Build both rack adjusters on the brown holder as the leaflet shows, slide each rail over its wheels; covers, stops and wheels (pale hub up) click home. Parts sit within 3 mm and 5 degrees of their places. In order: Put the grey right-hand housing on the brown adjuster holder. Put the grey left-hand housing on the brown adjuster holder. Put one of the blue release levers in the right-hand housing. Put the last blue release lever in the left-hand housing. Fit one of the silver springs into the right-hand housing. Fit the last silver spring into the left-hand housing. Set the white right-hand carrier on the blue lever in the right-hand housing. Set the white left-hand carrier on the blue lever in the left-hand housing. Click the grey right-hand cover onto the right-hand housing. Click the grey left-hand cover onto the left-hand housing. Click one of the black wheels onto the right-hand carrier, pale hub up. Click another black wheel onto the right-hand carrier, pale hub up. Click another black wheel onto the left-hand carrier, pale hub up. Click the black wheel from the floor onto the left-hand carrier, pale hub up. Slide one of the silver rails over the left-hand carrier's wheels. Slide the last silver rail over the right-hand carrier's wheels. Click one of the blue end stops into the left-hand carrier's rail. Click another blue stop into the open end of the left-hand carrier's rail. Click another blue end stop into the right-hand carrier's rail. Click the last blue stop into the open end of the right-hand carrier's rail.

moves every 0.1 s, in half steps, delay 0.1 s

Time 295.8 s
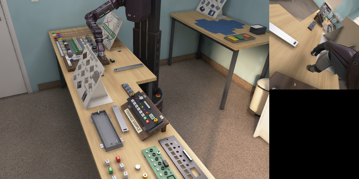C533 R434707679499600501526501403041t512513604i520566605m505566605r492534555l482532550e404655763

R518506422499546502500
R513522442501536502500
R508536462501524502500
R505540482499512502500
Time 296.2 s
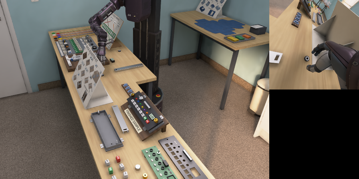C533 R437709664499600501494501400041t512513604i520566605m505566605r492534555l482532550e414658749

R503534495
R502520499
hold
R502502501
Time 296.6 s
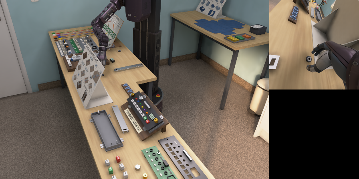C533 R438716662499600501489501401041t512513604i520566605m505566605r492534555l482532550e418662747

R502500501
hold
hold
hold
R495506491
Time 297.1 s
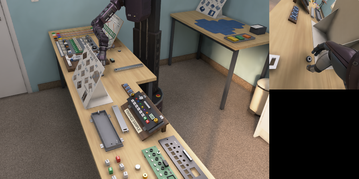C533 R438716662499600501489501401041t512513604i520566605m505566605r492534555l482532550e418662747

R488512480499502498500
R484522473
R483528469498500499500
R488522480
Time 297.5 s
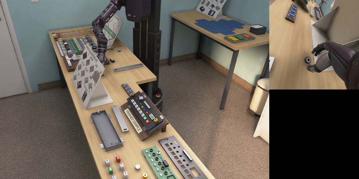C533 R435719658500600501488501401041t512513604i520566605m505566605r492534555l482532550e420662745

hold
hold
R502498501
hold
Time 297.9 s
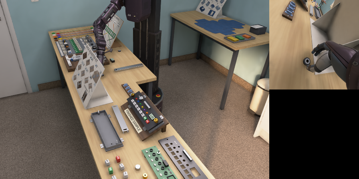C533 R434722655500600500488500401041t512513604i520566605m505566605r492534555l482532550e423662743

R502504499
R502508499
R502512499
R502512499
